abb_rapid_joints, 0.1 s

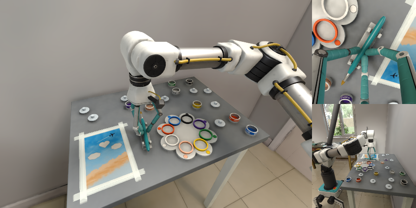R joints 132 17 -83 106 109 -97 12, 602 69 26, 0 0 -100, 18 98 0, 8, tips 0 -15 199, 6 6 197, -6 6 197. Torso joints 73. Base. Camera 244 174 441, 72 -31 -62, -39 -92 1
MoveAbsJ [132.2,16.9,-83.1,106.0,108.7,-96.6,11.5], vmax, fine, tool0;
g_MoveTo 8.4;
Set_thumb [0.0,-14.5,198.8];
Set_index [6.3,5.9,196.7];
Set_middle [-6.4,5.7,196.8];
Set_torso [73.5];
Set_base [0.0,0.0,0.0];

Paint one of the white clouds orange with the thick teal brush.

MoveAbsJ [132.1,16.8,-83.1,105.9,108.7,-96.6,11.4], vmax, fine, tool0;
g_MoveTo 0.0;
Set_thumb [0.0,0.8,193.5];
Set_index [-7.6,-3.8,190.3];
Set_middle [7.1,-4.1,190.3];
Set_base [0.0,0.1,0.0];
